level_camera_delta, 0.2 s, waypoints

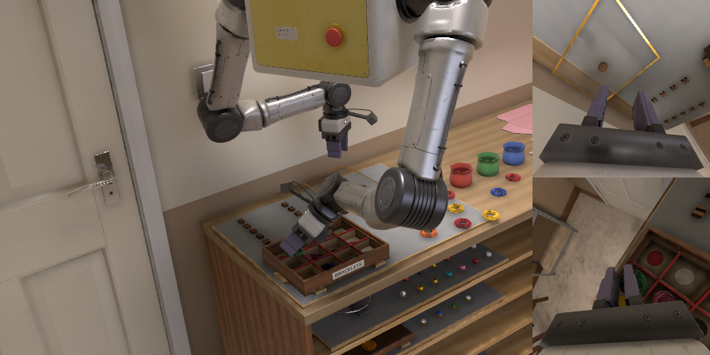R -27 777 1248, -71 70 -3, 24 28 93, 12. L 128 715 1637, 0 100 0, -45 0 -89, 40. Base. Camera 864, -5 43 90, 99 11 0

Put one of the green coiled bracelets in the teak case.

R501520499500501500494 L500500500 B500500500
